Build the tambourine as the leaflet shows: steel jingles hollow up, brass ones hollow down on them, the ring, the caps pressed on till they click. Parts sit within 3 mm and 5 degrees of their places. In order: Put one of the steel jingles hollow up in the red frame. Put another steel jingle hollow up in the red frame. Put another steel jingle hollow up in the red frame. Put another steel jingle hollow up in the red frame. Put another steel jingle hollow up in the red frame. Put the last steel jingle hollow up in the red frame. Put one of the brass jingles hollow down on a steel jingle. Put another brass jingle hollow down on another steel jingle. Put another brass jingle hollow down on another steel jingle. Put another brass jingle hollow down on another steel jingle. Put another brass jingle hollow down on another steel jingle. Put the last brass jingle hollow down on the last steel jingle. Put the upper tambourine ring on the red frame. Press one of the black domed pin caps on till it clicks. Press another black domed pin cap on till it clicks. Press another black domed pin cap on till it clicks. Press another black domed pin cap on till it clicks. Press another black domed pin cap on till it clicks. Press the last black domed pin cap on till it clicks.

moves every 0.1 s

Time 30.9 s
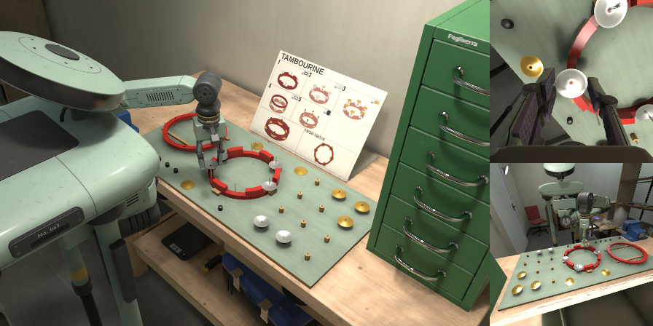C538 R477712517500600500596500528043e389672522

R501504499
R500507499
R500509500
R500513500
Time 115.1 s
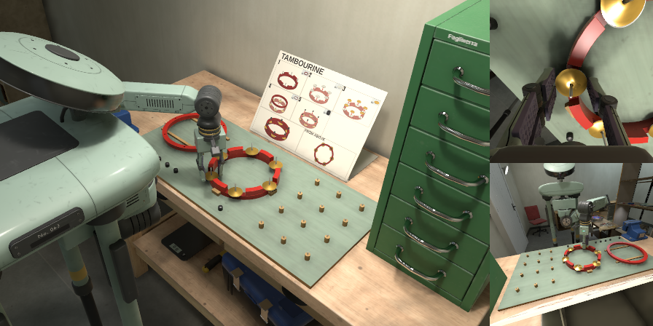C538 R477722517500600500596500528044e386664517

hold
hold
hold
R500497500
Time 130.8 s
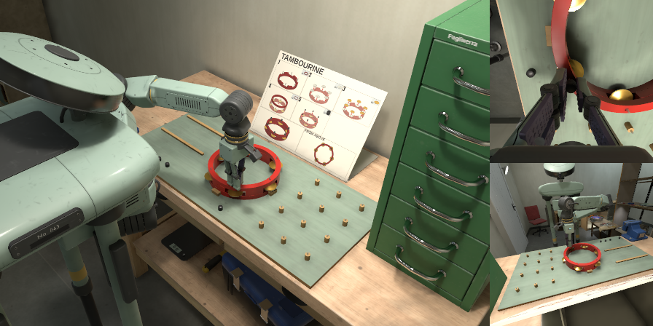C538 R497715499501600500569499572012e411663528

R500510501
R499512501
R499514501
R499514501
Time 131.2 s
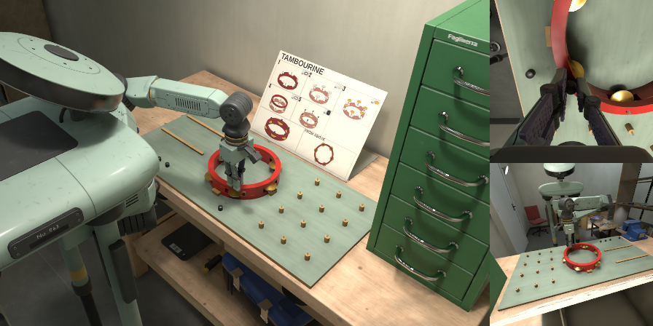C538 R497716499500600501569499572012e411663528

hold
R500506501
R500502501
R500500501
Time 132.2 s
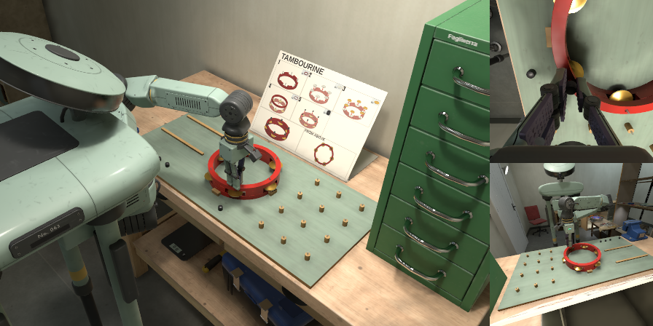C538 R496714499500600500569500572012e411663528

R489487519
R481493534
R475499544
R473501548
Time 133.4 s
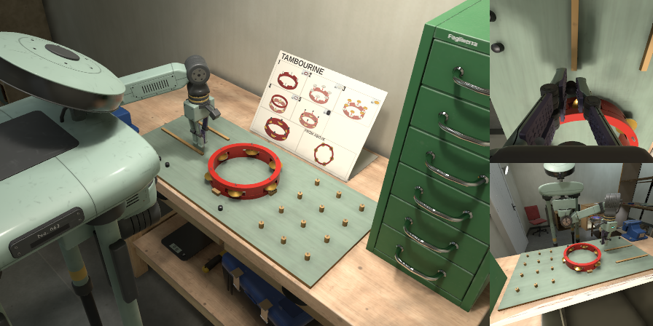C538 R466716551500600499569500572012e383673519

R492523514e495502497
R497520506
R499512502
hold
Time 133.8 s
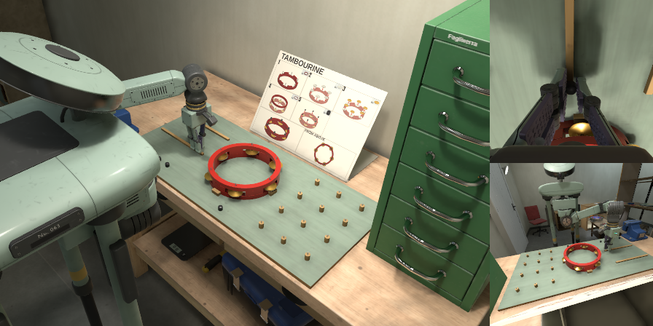C538 R464724555500600500569500572012e382675518

R500501500
hold
hold
hold
R500501499
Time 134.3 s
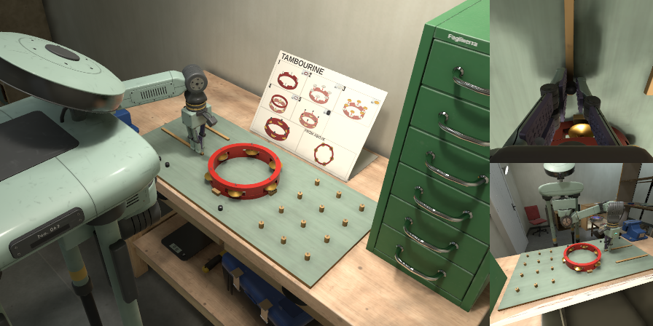C538 R464725555500600500569500572012e382675518

R499502499
R499504500
R500505500
R500504500
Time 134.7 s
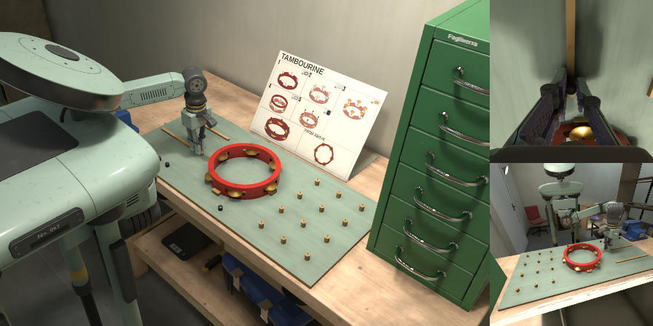C538 R463726554500600500569500572012e381676518

R500504500
R500505500
hold
R500501500
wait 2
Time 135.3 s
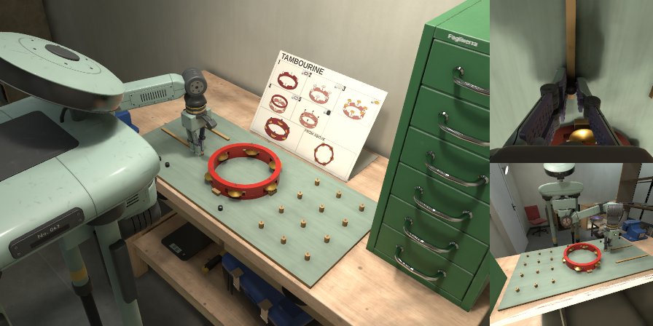C538 R463727554500600500569500572012e381676518

R501501500500500500510
hold
hold
hold
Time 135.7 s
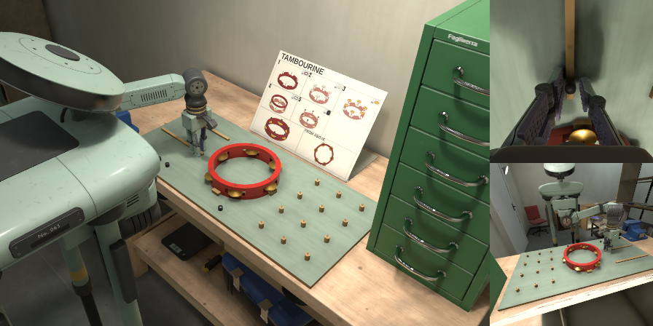C538 R464728554500600500569500572022e381676518

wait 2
R499499500
R499497500
R500495500
R500494500
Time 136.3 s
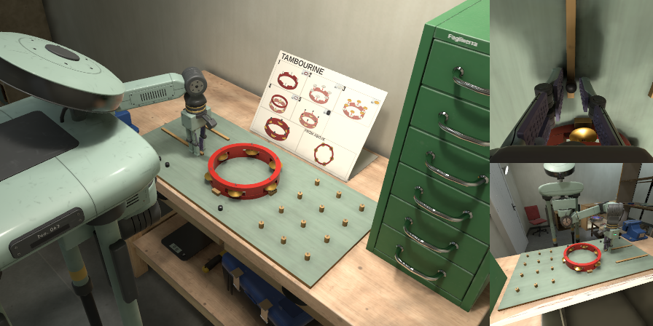C538 R463726554500600500569500572022e381676518

R500496500
R500498500
hold
hold
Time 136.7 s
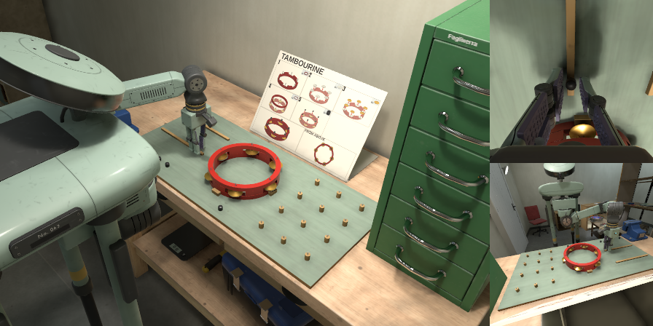C538 R464725554500600500569500572022e381675518

R500500500500500500478
hold
hold
hold
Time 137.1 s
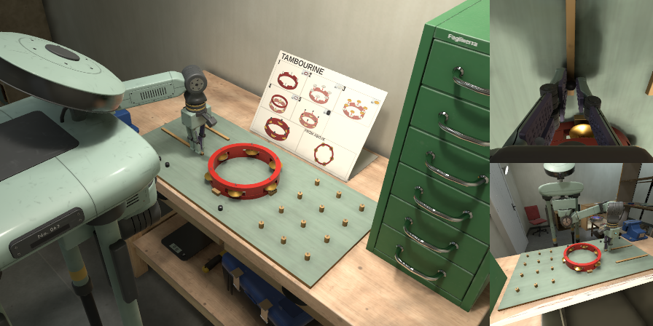C538 R464725554500600500569500572012e381675518

hold
hold
R500499500
R500491500
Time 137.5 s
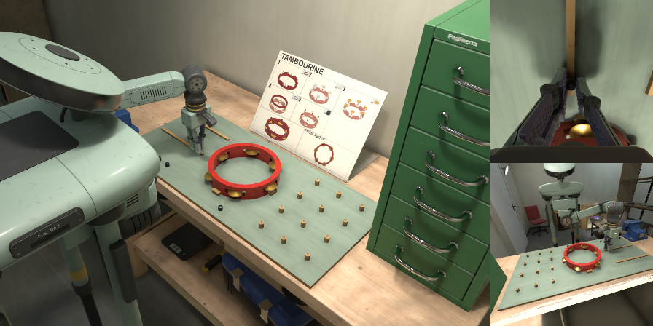C538 R463725554500600500569500572012e381675518

R501482500
R505474497
R510471494
R518475489
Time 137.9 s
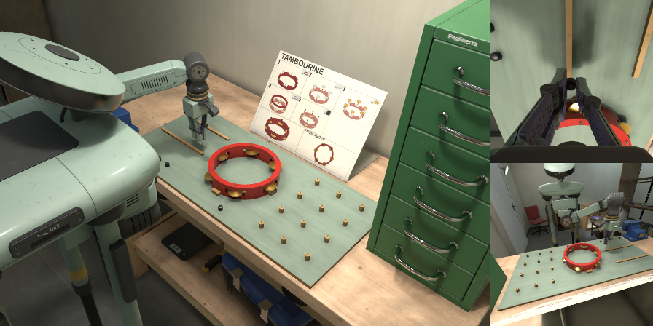C538 R467713552500600501569499572012e384670518

R525484485
R531493481
R534500479
R526505484
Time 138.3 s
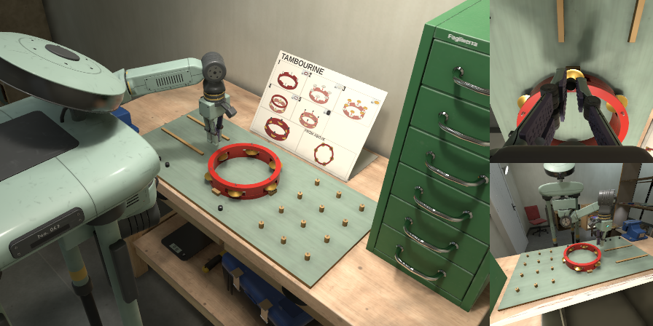C538 R480711544500600501569500572012e393665522

R517507490
R507505496
R502502499
hold
hold
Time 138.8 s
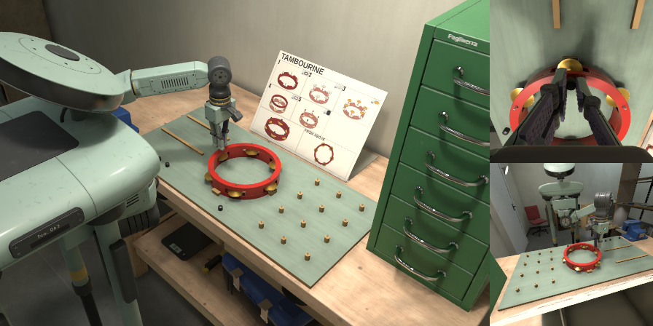C538 R483712543500600500569500572012e396665523

R499502500
R499503499
R499504499
R500504500
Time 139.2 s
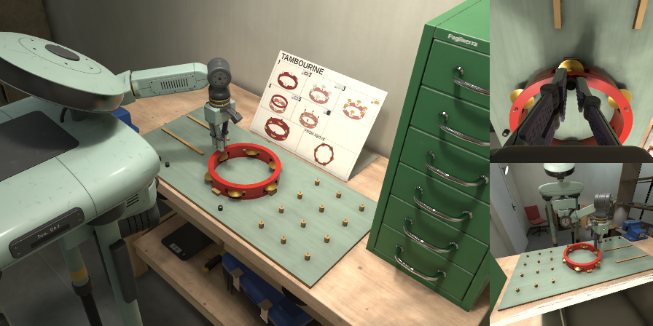C538 R483714542500600500569500572012e395666523

R500505500
R500504500
R500502500
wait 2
R500503500
R500505500
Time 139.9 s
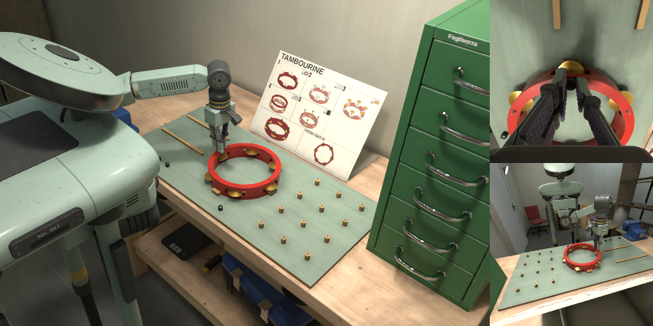C538 R483715543500600501569499572012e395667524

R500507500
R500509500
hold
hold
R500505500
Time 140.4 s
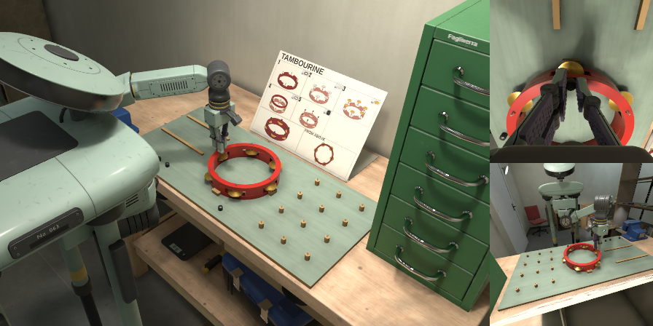C538 R483715543501600501569499572012e395667524

R500502500
hold
hold
R501502500500500500514
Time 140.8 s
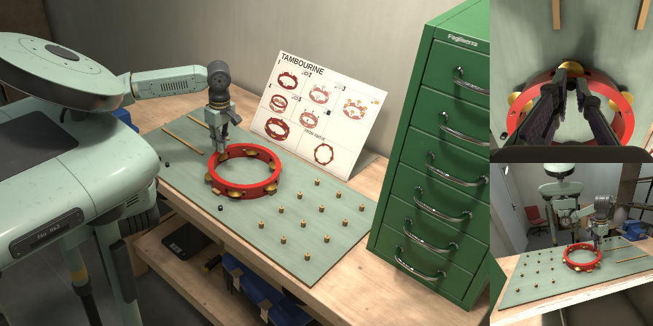C538 R483715543500600501569499572012e395667524

hold
hold
R500500499
hold
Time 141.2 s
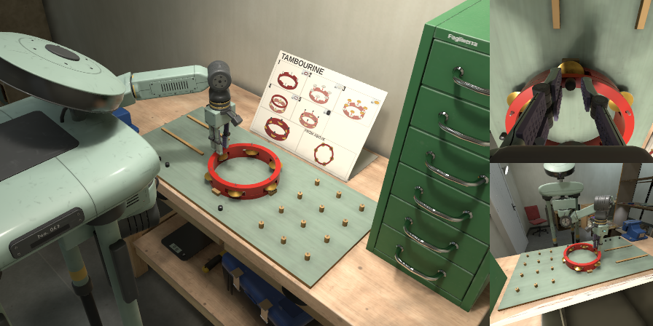C538 R483716542500600501569499572026e395667524

hold
R500496500
R499487500
R491484503
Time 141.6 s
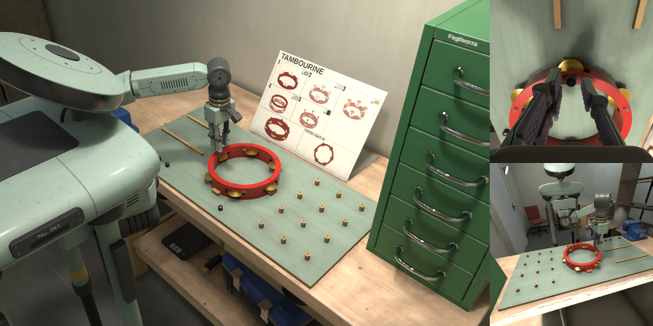C538 R483712542500600501569499572026e395666523

R478488508
R465493512
R456498513
R453500514
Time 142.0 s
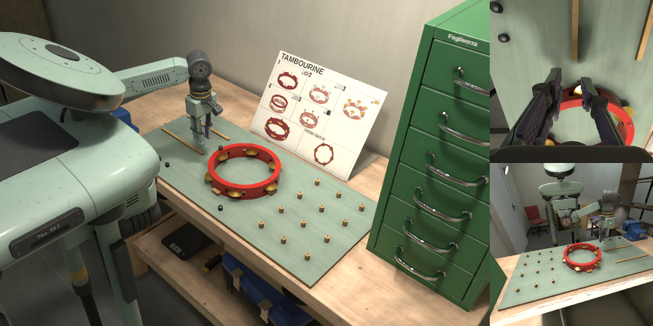C538 R466710547501600501569499572026e385667518

R452500515
R451500516
R452500515e474503478
R451500515e476491472
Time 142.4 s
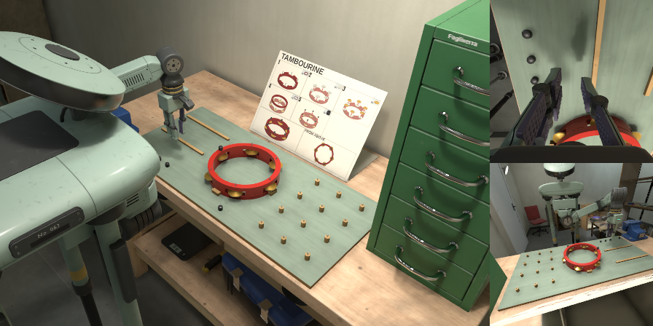C538 R445710554501600500569499572026e371671508

R451500515500500501500e479491473
R451501515e482501479
R451502516
R455505514
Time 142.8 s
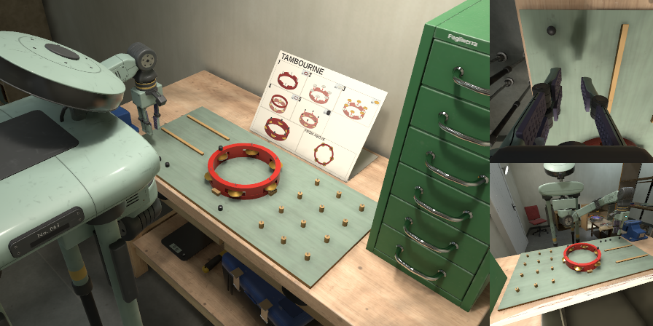C538 R423710560501600500569499572026e363671498

R461510512e489499483
R469515510e493494485
R476520508e493502490
R485522505e494508495
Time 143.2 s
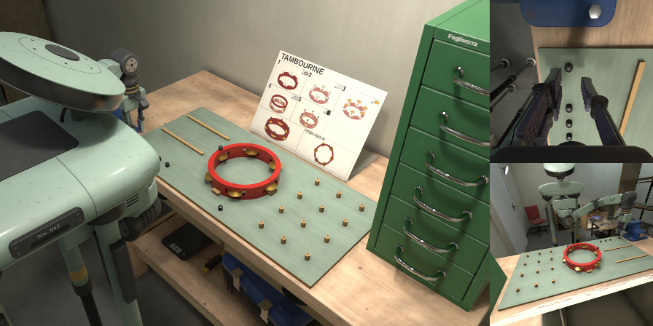C538 R410718564501600500569500572026e359672492

R493521502e496510499
R497515501
hold
hold
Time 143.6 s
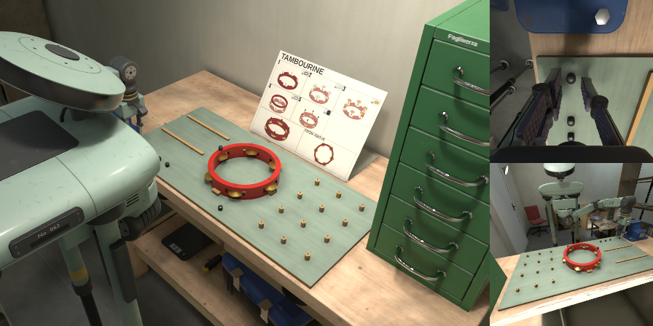C538 R409723564500600500569500572026e357675491

hold
hold
R500503501
R499506501
R499508501
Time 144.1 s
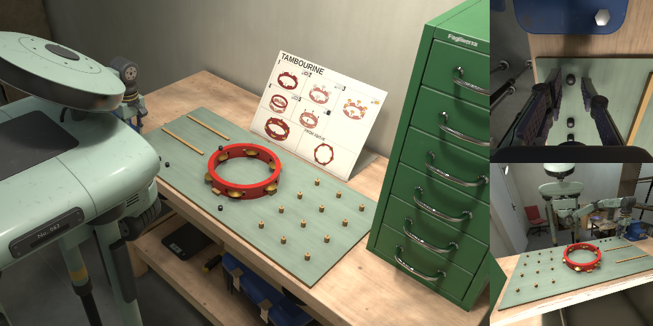C538 R409724565500600500569500572026e357676491

R500509500
R500508500
R500505500
R500502500
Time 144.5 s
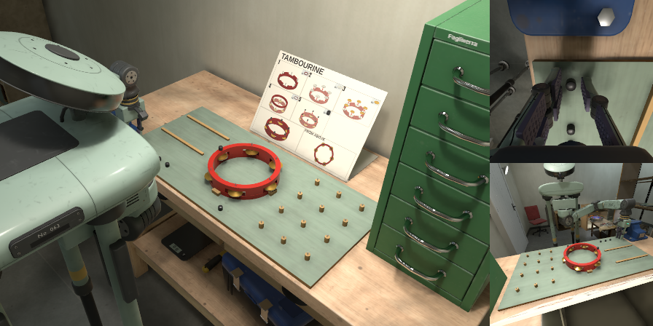C538 R409727565500600500569500572026e357677491

hold
hold
R500500500500500500474
hold
hold
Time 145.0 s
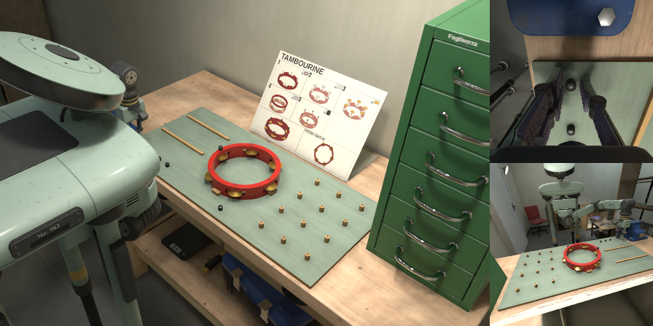C538 R409727565500600500569500572019e357677491

hold
hold
hold
R500495500
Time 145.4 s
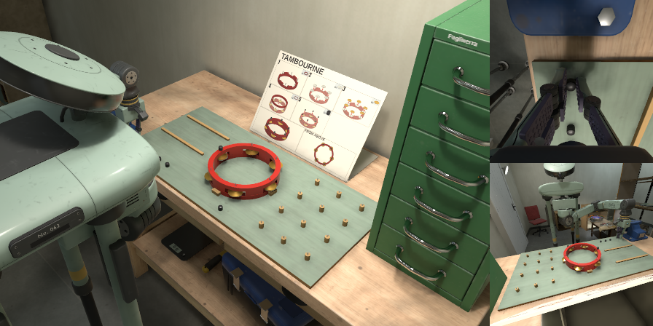C538 R409727565500600500569500572012e357677491

R500486500
R503478499
R508473499
R514474498
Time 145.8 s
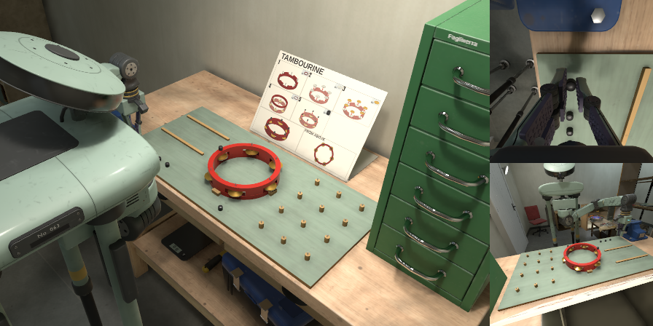C538 R410718565500600501569499572012e358673492

R522478496
R531483495
R539489494
R546493493
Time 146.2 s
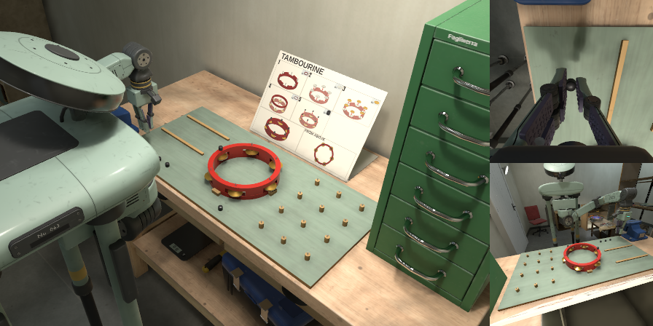C538 R424711563500600500569500572012e364667497

R548497492
R549499492
R550501492
R551501492e527490521
